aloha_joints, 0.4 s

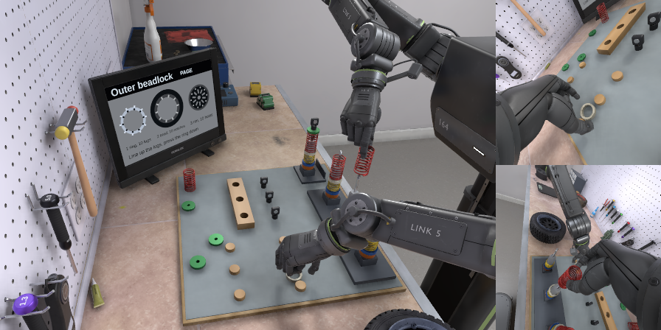R joints 123 32 -107 127 91 -42 53, 372 38 236, -13 11 -98, 63 78 0, 15, tips 13 19 105, 13 57 105, 6 37 55, -9 35 48, -18 34 44. L joints 96 49 -119 112 48 -41 68, 526 143 41, -1 -8 -100, -94 33 -2, 32, tips 13 -8 104, 12 -70 106, 5 -36 62, -8 -33 55, -18 -33 50. Torso joints 768. Base. Camera 717 581 601, -16 -81 -57, -98 18 3
[1.672, 0.850, -2.069, 1.952, 0.832, -0.708, 1.194, 0.40, 0.013, -0.008, 0.104, 0.012, -0.070, 0.106, 0.005, -0.036, 0.062, -0.008, -0.033, 0.055, -0.018, -0.033, 0.050, 2.146, 0.558, -1.861, 2.224, 1.588, -0.733, 0.926, 0.19, 0.013, 0.019, 0.105, 0.013, 0.057, 0.105, 0.006, 0.037, 0.055, -0.009, 0.035, 0.048, -0.018, 0.034, 0.044, 0.768, 0.000, 0.000, 0.000]

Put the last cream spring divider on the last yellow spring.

[1.639, 0.838, -2.075, 1.929, 0.791, -0.690, 1.218, 0.31, 0.013, -0.013, 0.104, 0.012, -0.066, 0.106, 0.005, -0.037, 0.062, -0.008, -0.033, 0.055, -0.018, -0.033, 0.050, 2.100, 0.541, -1.931, 2.245, 1.447, -0.682, 1.004, 0.01, 0.014, 0.035, 0.101, 0.015, 0.043, 0.101, 0.006, 0.038, 0.054, -0.009, 0.035, 0.048, -0.018, 0.035, 0.043, 0.767, 0.000, 0.000, 0.000]
